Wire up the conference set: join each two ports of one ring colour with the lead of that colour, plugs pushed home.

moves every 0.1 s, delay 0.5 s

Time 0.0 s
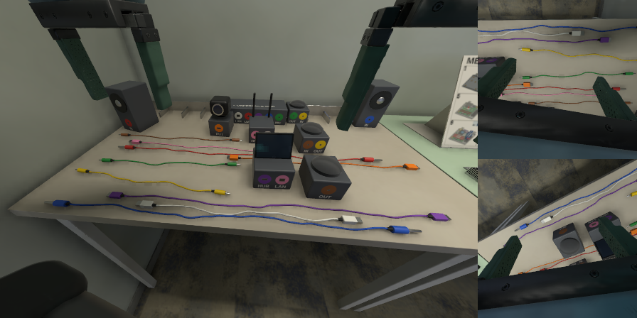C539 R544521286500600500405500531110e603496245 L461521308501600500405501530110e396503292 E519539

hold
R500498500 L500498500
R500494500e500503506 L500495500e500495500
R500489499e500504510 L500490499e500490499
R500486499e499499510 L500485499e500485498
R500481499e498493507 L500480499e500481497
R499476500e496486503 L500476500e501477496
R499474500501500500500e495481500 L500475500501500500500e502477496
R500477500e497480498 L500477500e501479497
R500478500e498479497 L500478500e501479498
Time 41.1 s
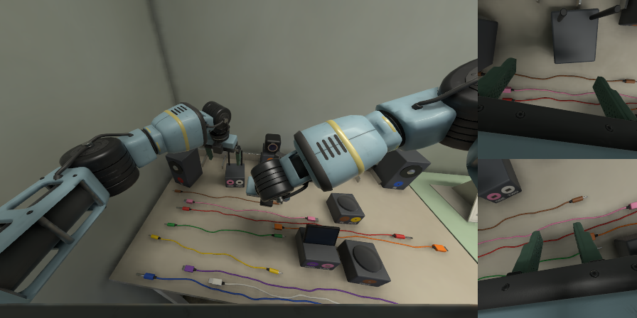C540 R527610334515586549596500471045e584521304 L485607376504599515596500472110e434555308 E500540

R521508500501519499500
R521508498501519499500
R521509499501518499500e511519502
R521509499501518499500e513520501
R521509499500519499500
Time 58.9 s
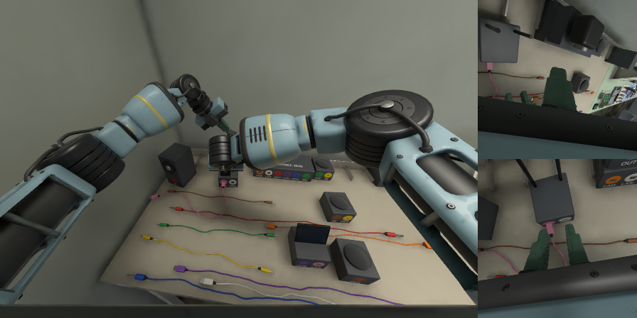C540 R491607362500582557600500500024e559533308 L492579385559578519580440500000e427553307 E500540

B495465492
B496463491
B496462490
L500501501 B495461490
B495461491
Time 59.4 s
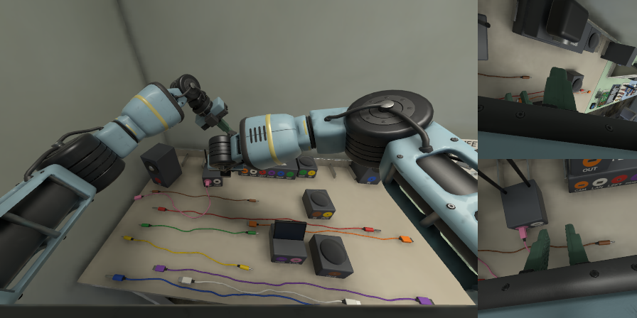C540 R491607362500582557600500500024e559533308 L492579385559578519580440500000e427553307 E500540

B495461491
B495461491
B495462491
B495463491
B496464491
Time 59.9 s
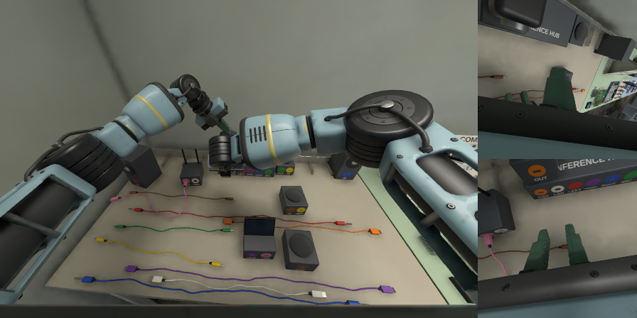C540 R491607362500582557600500500024e561533308 L492579385559578519580440500000e429553307 E500540

B496465492
B496467492
B496470492
B497472493
B497474494
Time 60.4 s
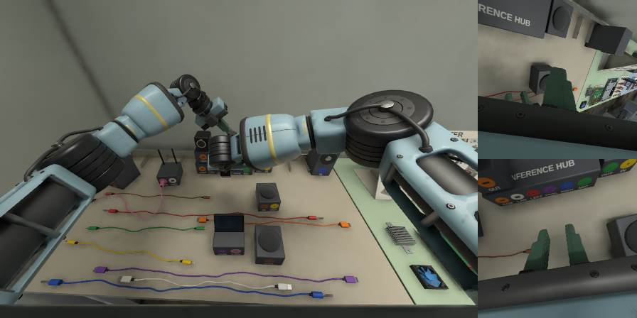C540 R490607362500582557600500500024e558533309 L492579385559578519580440500000e427553307 E500540

B497477495
B498481495
B498484496
B498487497
B499491498
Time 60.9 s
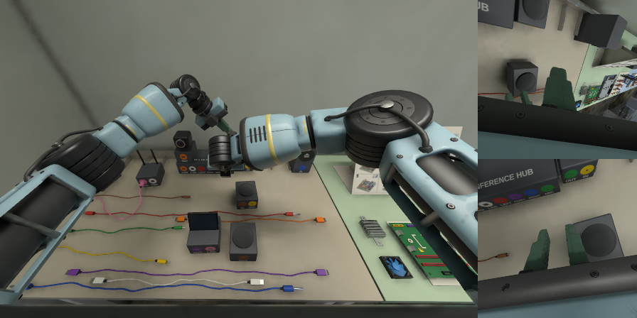C540 R490607362500582557600500500024e560533308 L492579385559578519580440500000e428553307 E500540

B500494499
hold
hold
hold
hold
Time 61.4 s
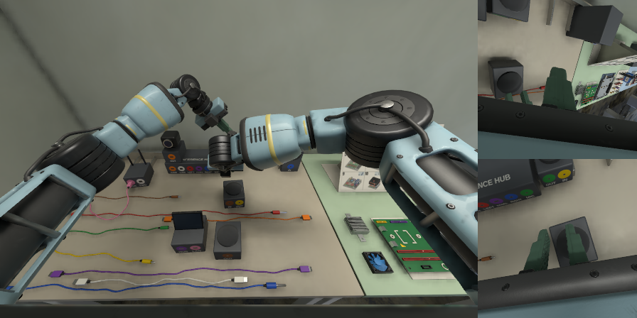C540 R490607362500582557600500500024e558533309 L492579385559578519580440500000e426553307 E500540

hold
hold
L487504496501496502540
L472508491502491503540
L457512486502486504534
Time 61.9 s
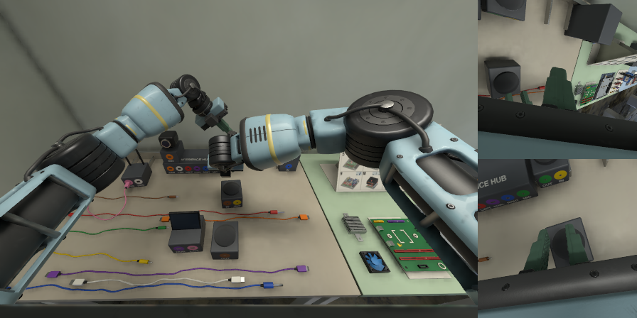C540 R491607362500582557600500500024e559533308 L492579385559578519580440500000e427553307 E500540

L451513482502484505500
L449515481502484506500
L449515481502484507500
L449516481501484507500
L448515481501484507500
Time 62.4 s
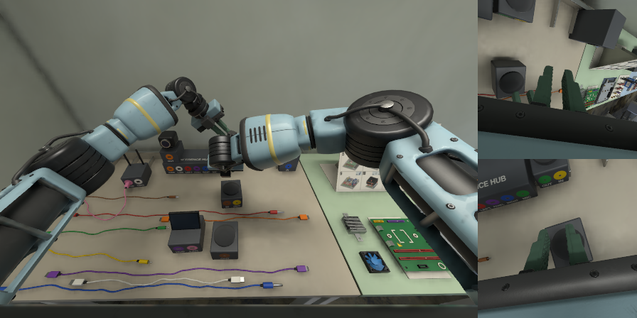C540 R490607362500582557600500500024e558533308 L484581383555580525581442506029e412556303 E500540

L448515480501483507500
L448515480500483507500
L448515480500484507500
L448516480500484507500
L447516479499484507500
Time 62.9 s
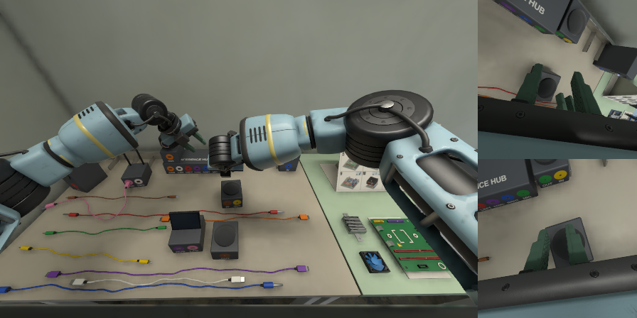C540 R490607362500582557600500500024e559533308 L457590372534584542582451530041e387558289 E500540

L448515479499484507500e479496473
L448515479499484507500e481495473
L448515478498484507500
L448515478498484507500
L448516478497484507500
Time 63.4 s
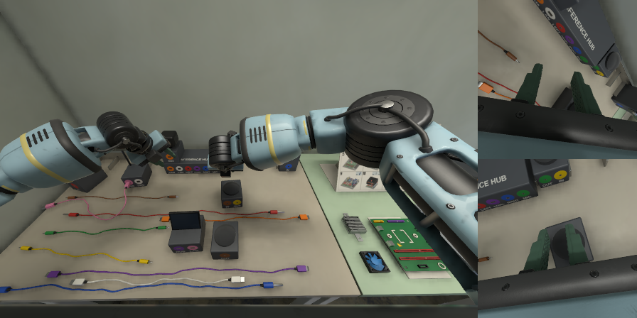C540 R491607362500582557600500500024e559533309 L429598361509586550574461554041e373559274 E500540

L448516478497485507500
L447515477497485507500
L448515476497484506500
L448514477497484506500
L448515477496485506500
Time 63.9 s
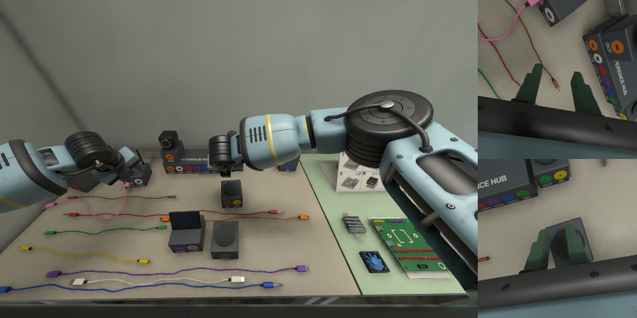C540 R491607362500582557600500500024e559533309 L400606348483587546559471576041e364557260 E500540

L449515476495485506500
L449515476495485506500
L449515476495485506500
L449515476495485505500
L450515476495485505500
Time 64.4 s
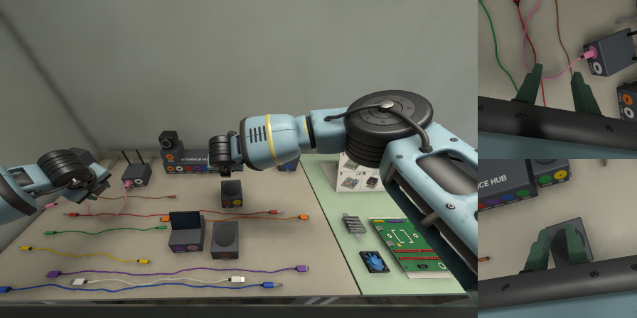C540 R491607362500582557600500500024e559533309 L370615334460586531535483592041e360557248 E500540

L452516476495485505500e500500500
L456518477495486504500e500500502
L470520485497491502500
L486523492498496501500
L496514498
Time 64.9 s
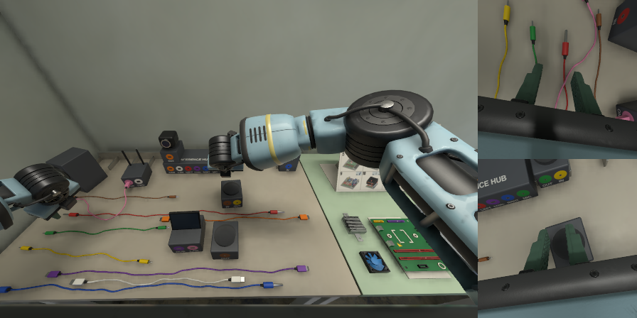C540 R491607362500582557600500500024e559533309 L345623322447584512511493599041e359557243 E500540

hold
hold
L500500501
hold
L500502501500500500482
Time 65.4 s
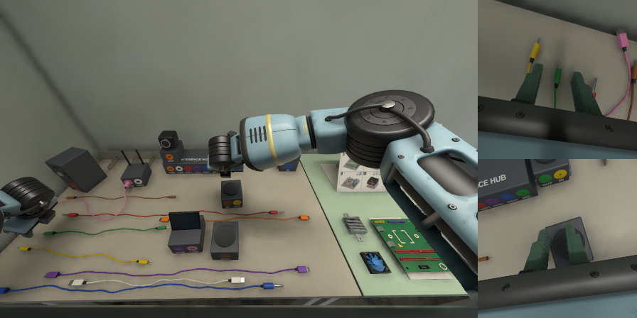C540 R490607362500582557600500500024e559533308 L329633313443582496494500600041e359558244 E500540

L501510503
L501518505
L501520504500499500500
L501519503
L500516502
L500513500
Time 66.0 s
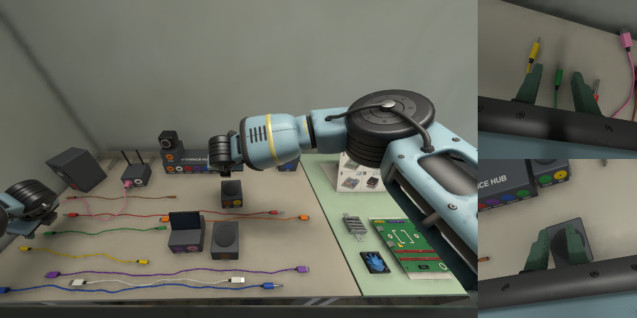C540 R491607362500582557600500500024e559533308 L329634313443582497494500600034e359559246 E500540

L500507500
hold
hold
L500502500500500500476
hold
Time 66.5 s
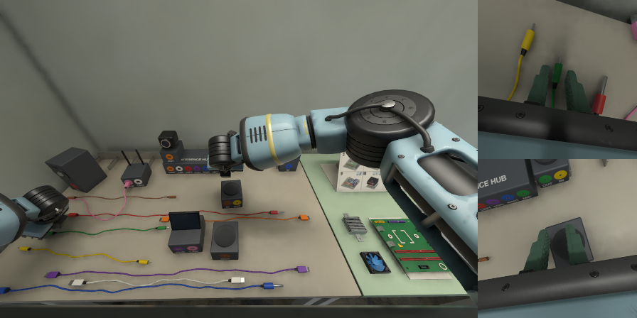C540 R490607362500582557600500500024e559533308 L329644315443582496493500600023e361563250 E500540

hold
hold
hold
L500502501
hold
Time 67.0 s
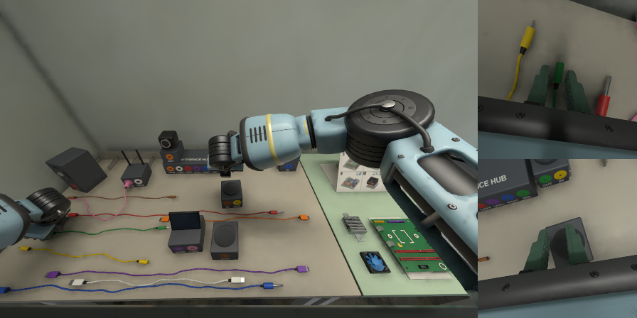C540 R490607362500582557600500500024e559533308 L329645315442582496493500600011e361563250 E500540

hold
R510497497499497500500 L500489501
R523493494498493500500 L502477502500501499500
R535489491497490500500 L511470506500504500500
R542488488495488500500 L523474510500507500500
R544488487495487499500e553485487 L536482516500510500500
R542488488495487499500e550486484 L545490520500513500500
R534490490496489499500e540491485 L551494523500515500500
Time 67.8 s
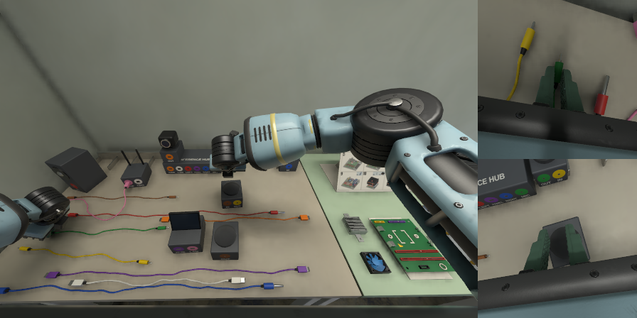C540 R495605360497583556600500505024e566531308 L330640315443582497494500600010e361561248 E500540

R526495493497492499500e529496489 L552496523499516500500
R514495497 L551494523500516500500
R504500499499499500500 L551495522500515500500
L551494523500515500500
L552495523500515500500
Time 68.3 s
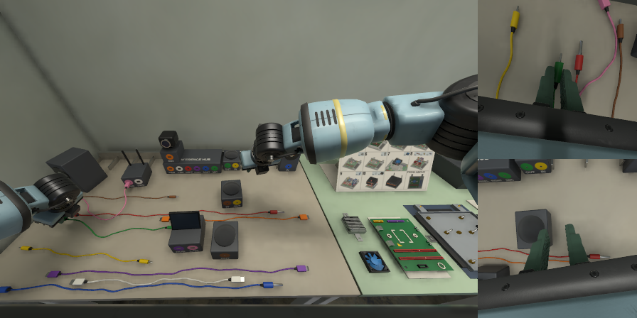C540 R517600355487587547596500527024e591525303 L349632325443582508514500599010e361561251 E500540

L552494523500515500500e513503524
R501500500 L552494523500516499500e515502525
L552495522500516499500e517504525
L552497522500515499500e519505525
L552498522500515500500e521505526
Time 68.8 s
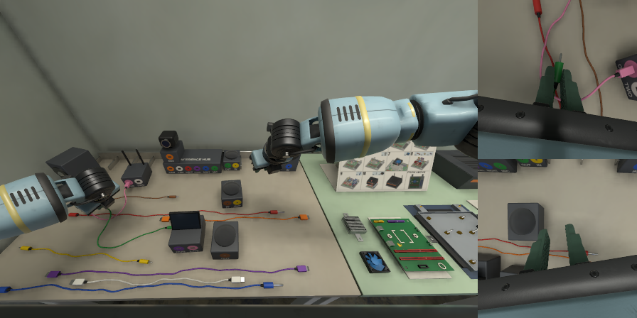C540 R520598354485588546595500530024e595524301 L379628339448581525544500590010e366564262 E500540

L552499523501516500500
L553501522501516500500
L553501521500515500500
L553502521500515499500
L553503522500516499500e529503523
